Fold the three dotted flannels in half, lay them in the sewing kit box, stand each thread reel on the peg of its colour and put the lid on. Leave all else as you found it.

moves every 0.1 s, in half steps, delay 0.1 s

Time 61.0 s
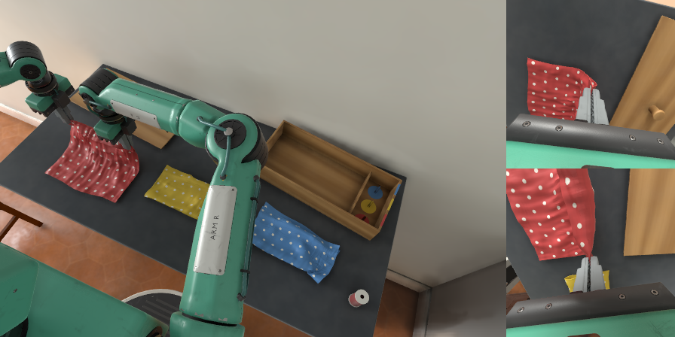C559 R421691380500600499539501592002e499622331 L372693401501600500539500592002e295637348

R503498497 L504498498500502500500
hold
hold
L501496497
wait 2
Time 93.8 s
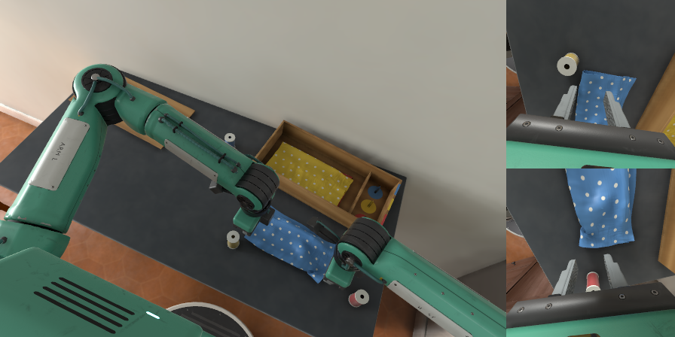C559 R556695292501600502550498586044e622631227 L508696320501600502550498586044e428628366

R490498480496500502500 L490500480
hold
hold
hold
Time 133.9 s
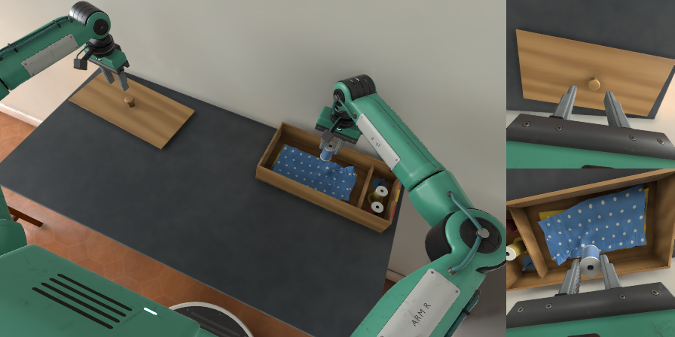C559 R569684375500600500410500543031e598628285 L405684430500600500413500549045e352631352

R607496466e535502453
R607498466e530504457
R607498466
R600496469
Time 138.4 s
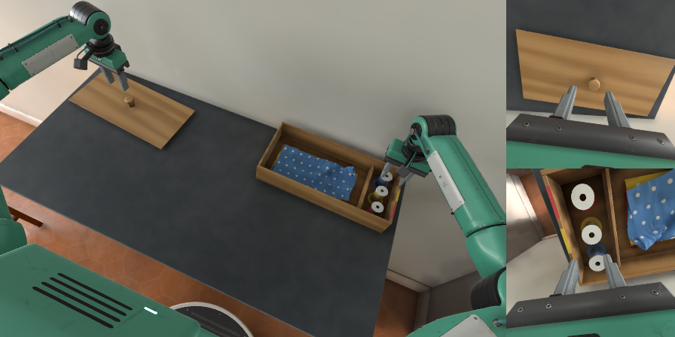C559 R609692356500600501414500550041e615632259 L405684430500600500413500549045e352631352

R506480396498524501500
R506482396498524501500
R506480396498524501500
R506480396498524501500
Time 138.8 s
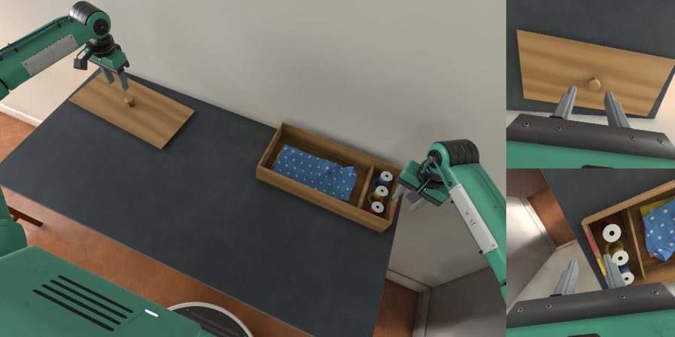C559 R610689336500600501422500563041e620632243 L405684430500600500413500549045e352631352

R506480396498524501500
R506480396498524501500e505502403
R505480398498524501500
R506482404498522501500
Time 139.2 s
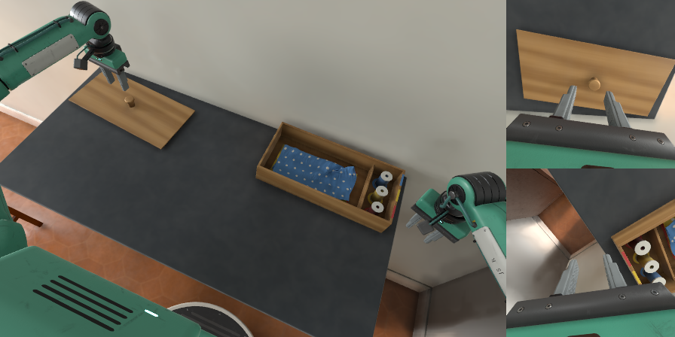C559 R612684311500600500437500577041e622633215 L405684429500600500413500549045e352631352

R504486427500516500500
R503490451500512500500
R501494476
hold
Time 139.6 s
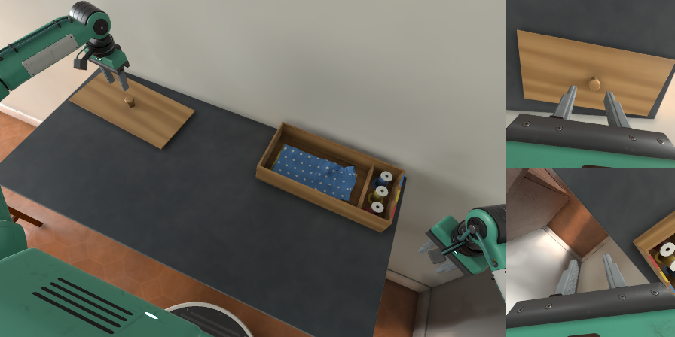C559 R613682297500600501446499584041e621636204 L405684429500600500413500549045e352631352

hold
hold
L500516504
L500538515
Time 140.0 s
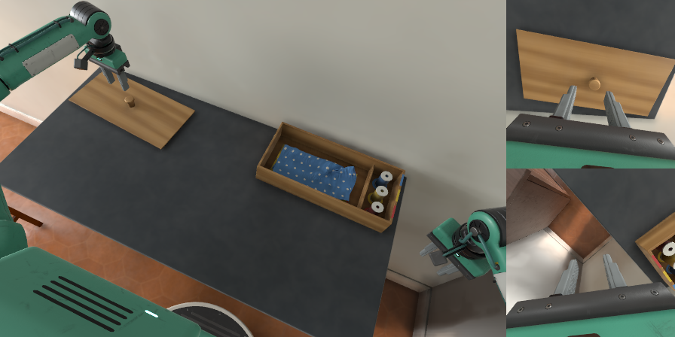C559 R613682297500600500446500584041e621636204 L405685430500600500413500549045e352632352

L500564526
L500578530
L500574522e524524516
L499562509e519520514
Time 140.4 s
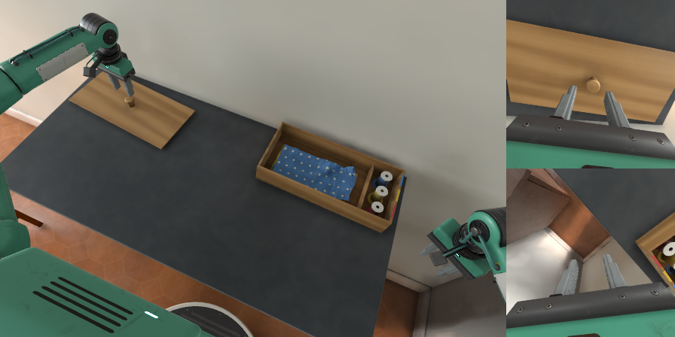C559 R613682297500600500446500584041e621635204 L405699435500600500413500549045e357637356

L498552501e513518510
L497546499500500500488
L500528500
R499500498 L499514498500500500476
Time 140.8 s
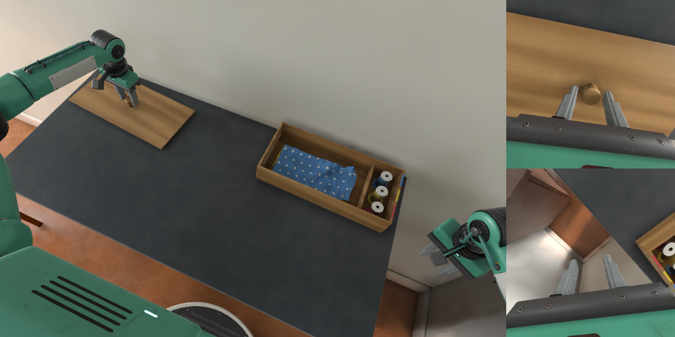C559 R613682297500600500446500584041e621635204 L405711436500600500413500549033e358641357

L499502498
L499502498500498500490
L499502498500500500490
L499502498500500500490
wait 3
L505488496
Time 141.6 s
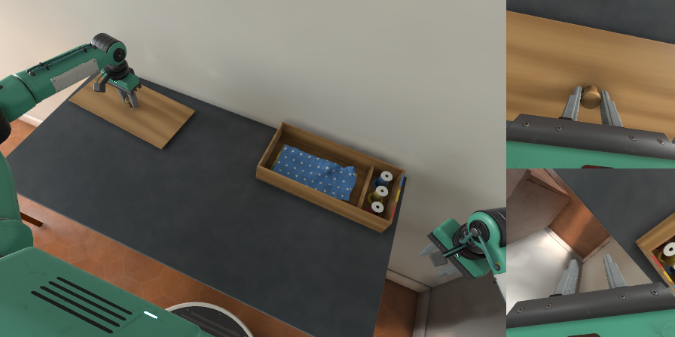C559 R613682297500600500446500584041e621635204 L405712436500600500413500549029e358641357

L513476490
L537462480
L562456467
L583460459500498500500e522484510
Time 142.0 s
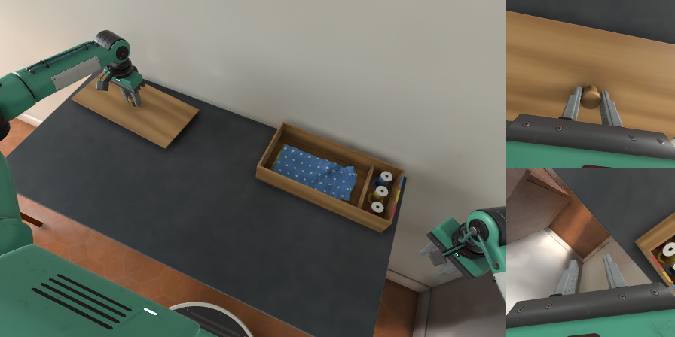C559 R613682297500600500446500584041e621635204 L413706433500600500413500548029e359639357

L595466454e530480514
L597472453500500500500e535482516
L595472454
L595470454500500500500
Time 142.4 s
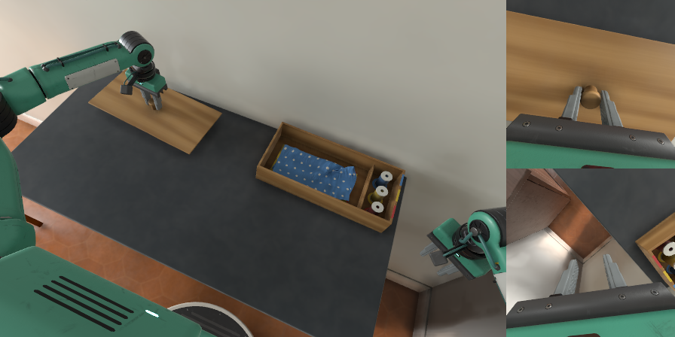C559 R613682297500600500446500584041e621635204 L434700423500600500412500548029e365635360

L597472453500498500500
L596472454e553486519
L595472452e557480517
L596472454
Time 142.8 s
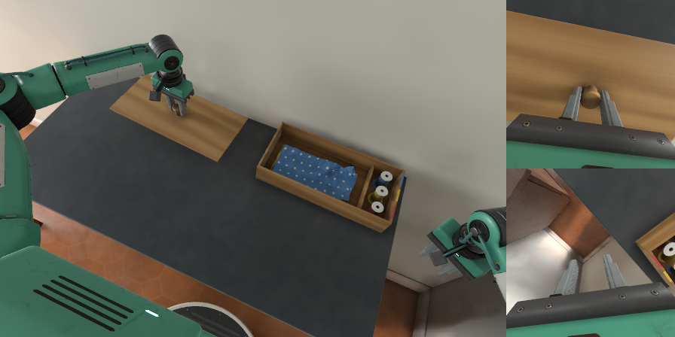C559 R613682297500600500446500584041e621636204 L456694413499600500411499546029e376632364

L596472454
L597476453
L597482451501498497500e575488514
L595488452e576492511
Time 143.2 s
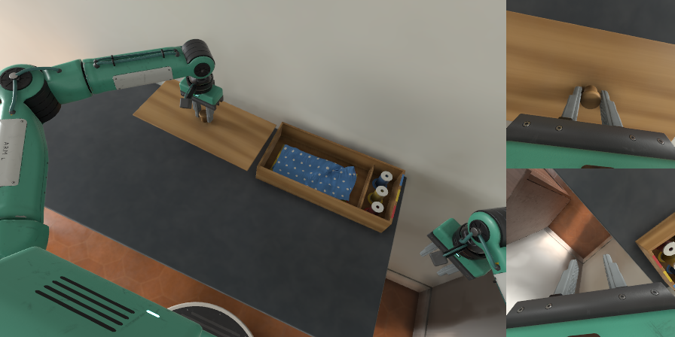C559 R613682297500600500446500584041e621636204 L477690403500600500411500546029e391629367

L596492454e582498509
L597498453500500500500e587498505
L597496453e594498502
L597494453500498500500e594502497
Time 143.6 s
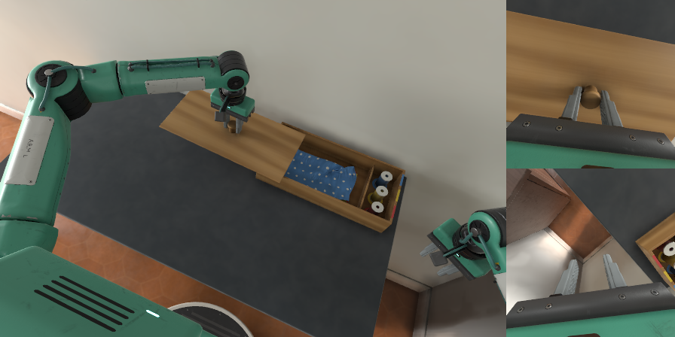C559 R613682297500600500446500584041e621636204 L499690393499600500411499545029e409628368

L597496451e596500492
L597496451e594500487
L597496453e596504481
L597496453e598506476
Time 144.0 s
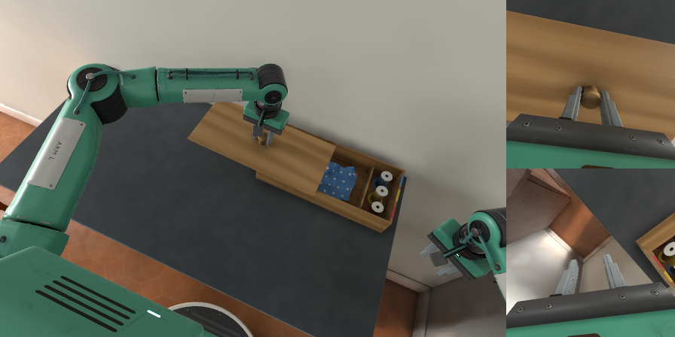C559 R613682297500600500446500584041e621636204 L521690383499600500410499544029e430628366

L596498454500498500500e598506470
L595496452e602508464
L597496451e601510456
L596498454501500497500e600508449
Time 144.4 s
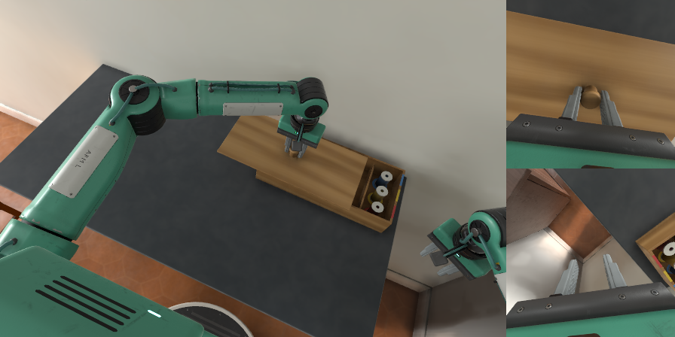C559 R613682297500600500446500584041e621636204 L543690373499600500410499543029e451630358

L590498456
L568500465
L543502478
L518498490
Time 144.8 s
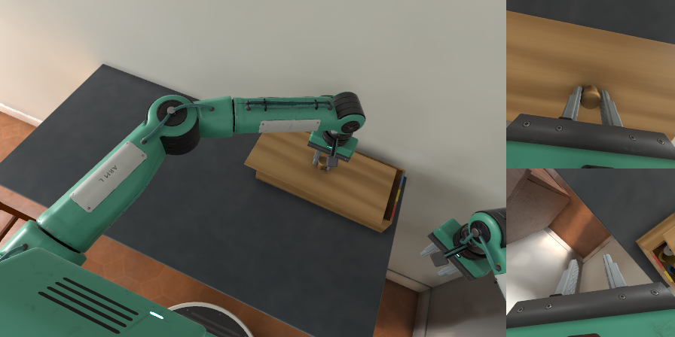C559 R613682297500600500446500584041e621636204 L559691365500600500410499543029e467632349

L503496497500498500500
hold
L497496497
hold
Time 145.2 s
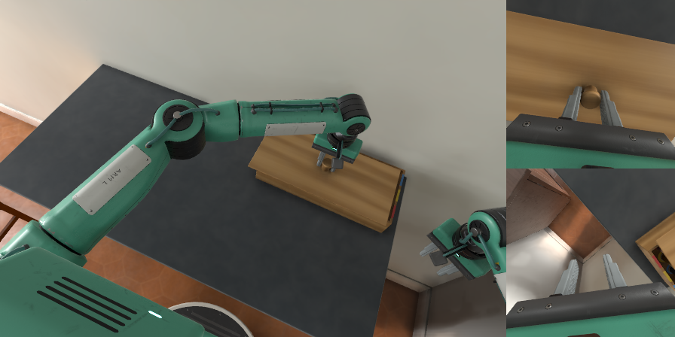C559 R613682297500600500446500584041e621636204 L560691365499600500409499542029e468632348

hold
L495496498
L493496499
hold
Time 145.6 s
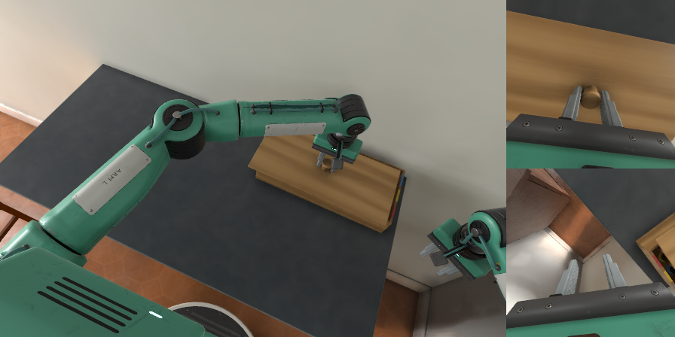C559 R613682297500600500446500584041e621636204 L560691365499600500409499542029e468632348

L496494500
hold
hold
B502498500
B508491500
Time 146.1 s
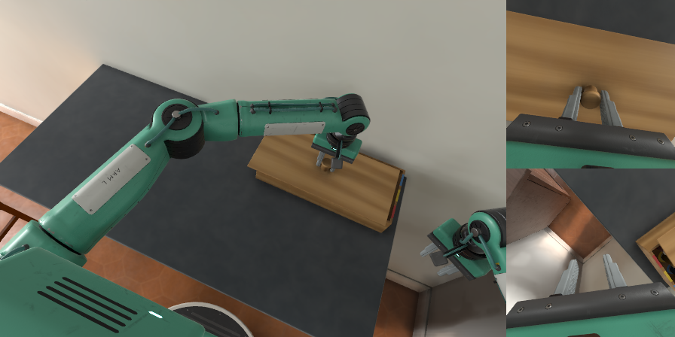C559 R613682297500600500446500584041e621636204 L560691365499600500409499542029e468632348

B515485500
B515485500
B508492500
hold
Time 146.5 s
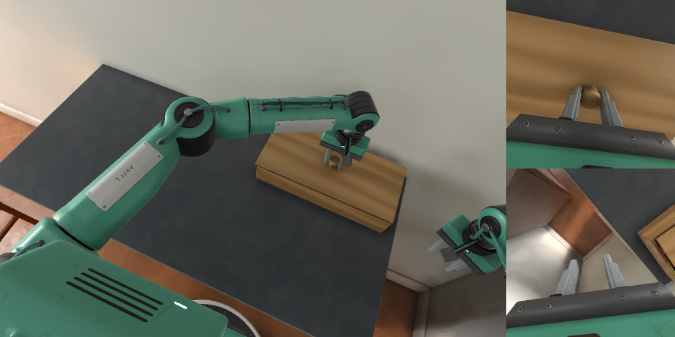C559 R622683300499600500446500584041e628636207 L568692368499600500409499542029e475632351

hold
hold
hold
hold
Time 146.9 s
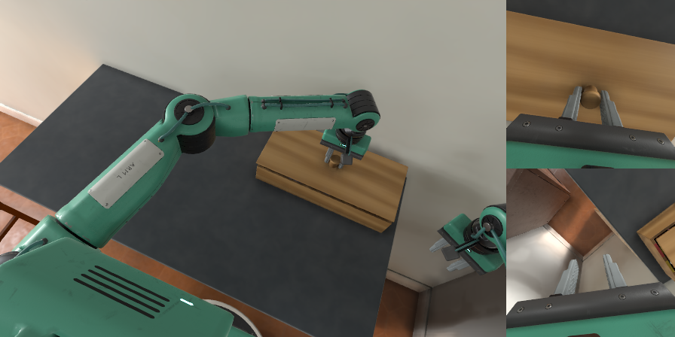C559 R619681299500600500446500584041e628636207 L566690368500600500409500542029e474632351

hold
hold
hold
hold
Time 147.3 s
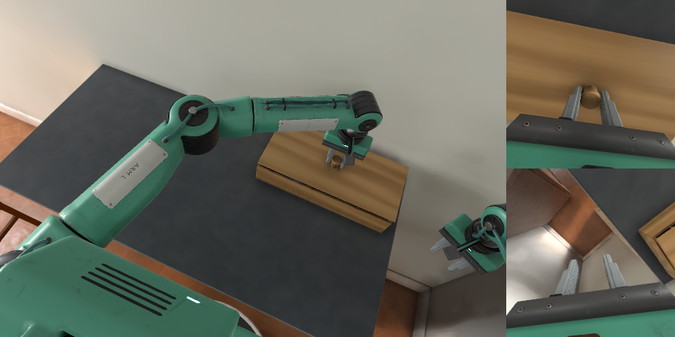C559 R620682300500600500446500584041e628636207 L567691368499600500409499542029e475632351

L497498499
L497508497
L493516499
L493518499500498500500
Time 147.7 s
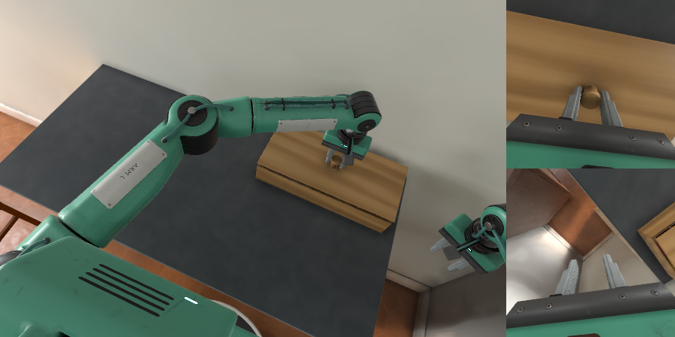C559 R620682300500600500446500584041e628636207 L566692368499600500409499542029e474633351

L493512499
L495508498
hold
L498506501
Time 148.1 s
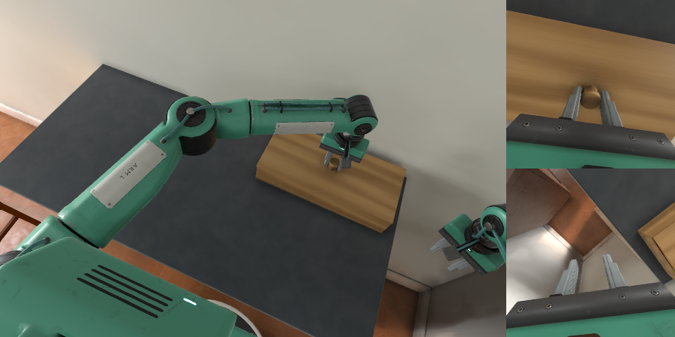C559 R620682299500600500446500584041e628636207 L566694368500600500409500542029e474634352

L501504502
L503504503
L505502502
L507500501
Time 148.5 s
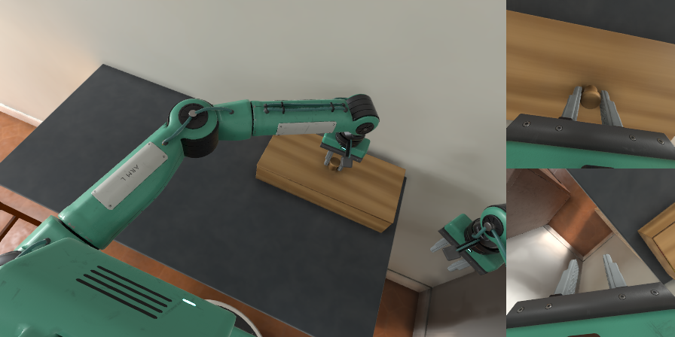C559 R620682300500600500446500584041e628636207 L567695368500600500409500542029e475635351

L504498498
L503498497
L501500497
L497500497
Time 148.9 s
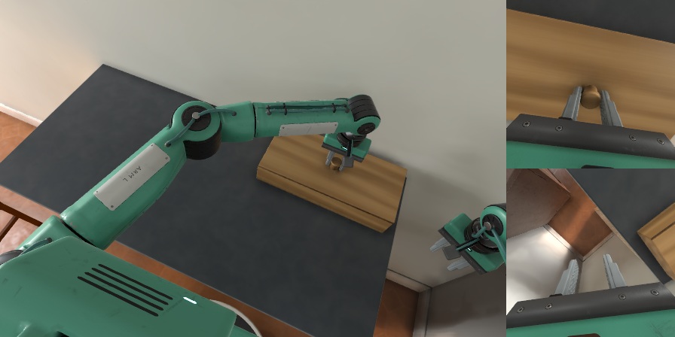C559 R620682300500600500446500584041e628636207 L568695369500600500409500542029e477635350

L494502496
hold
L495500498
hold
hold
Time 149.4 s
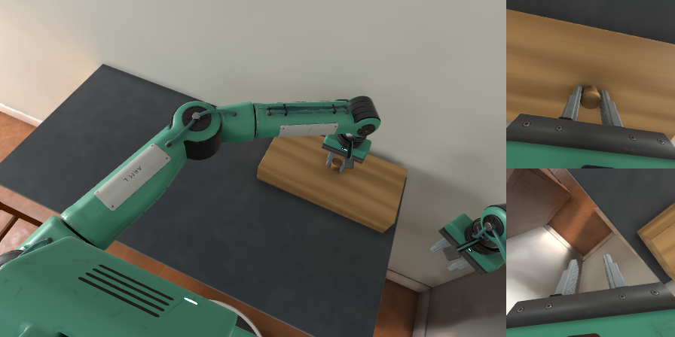C559 R620682300500600500446500584041e628636207 L568695369500600500409500542029e476635350

L497496499500500500500
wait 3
L495500498500500500510
L495502498500500500520
hold
L497498499
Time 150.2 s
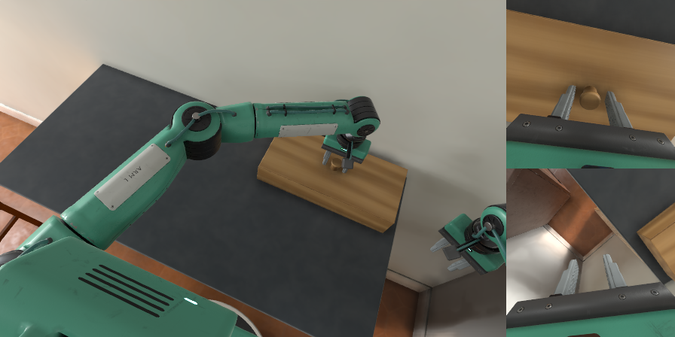C559 R620682300500600500446500584041e628636207 L568696369500600500409499542049e476635350

L497496499
L497492497
L497474497
L494454496
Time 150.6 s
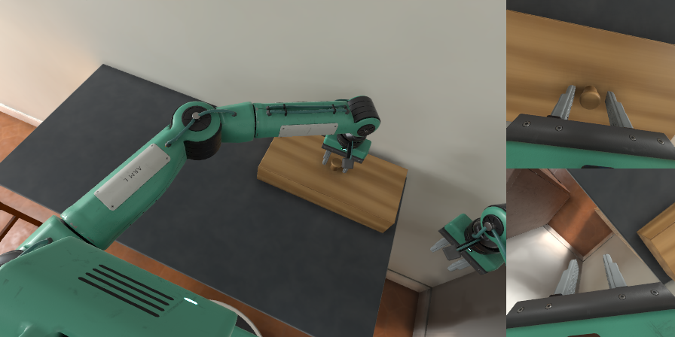C559 R620682300500600500446500584041e628636207 L568694368499600500409499542049e476634350

L480440489
L462438477
L438446461e441460535
L420458449e424460540
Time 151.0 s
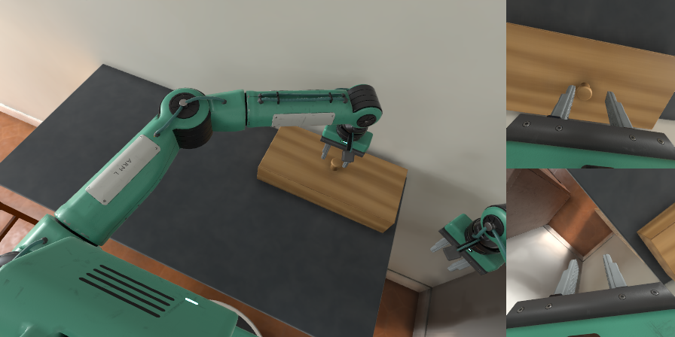C559 R620682300500600500446500584041e628636207 L561682364500600501409500542049e467627355

L412462444
L414466445
L431472453
L451480466
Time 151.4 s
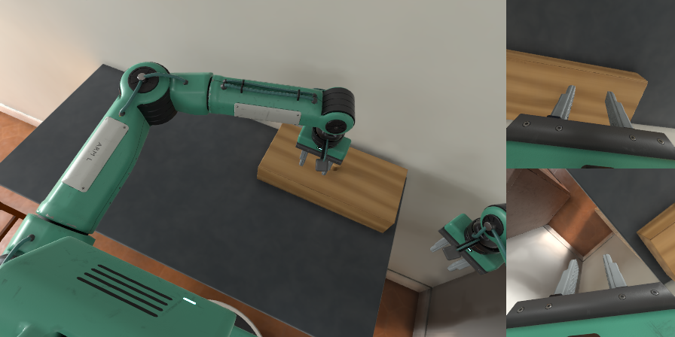C559 R620682300500600500446500584041e628636207 L544674353500600501409500542049e451620363

L475490482
L491496493
hold
hold
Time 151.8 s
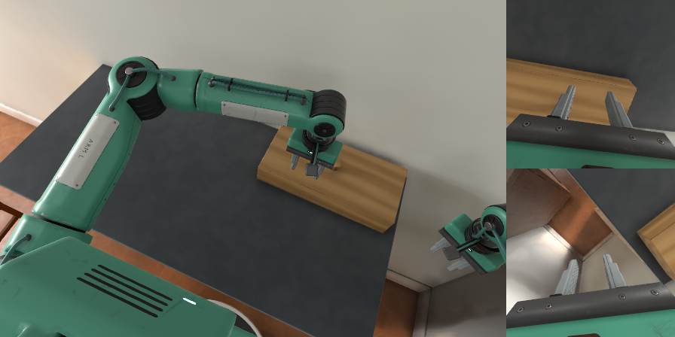C559 R620682300500600500446500584041e628636207 L541673350500600500409500542049e448620363

hold
hold
hold
hold
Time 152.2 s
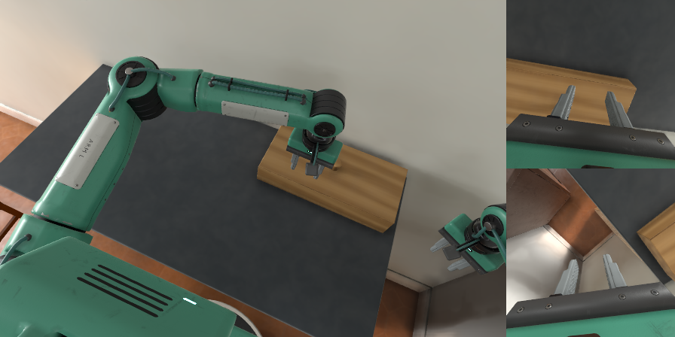C559 R620682300500600500446500584041e628636207 L541673350499600500409500542049e448620363

hold
hold
hold
hold
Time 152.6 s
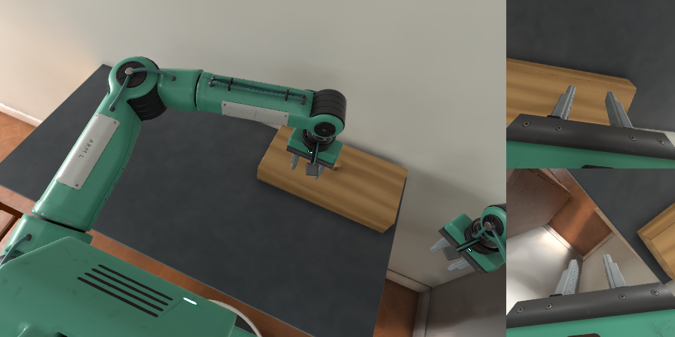C559 R620682300500600500446500584041e628636207 L541673350499600500409500542049e448620363

done
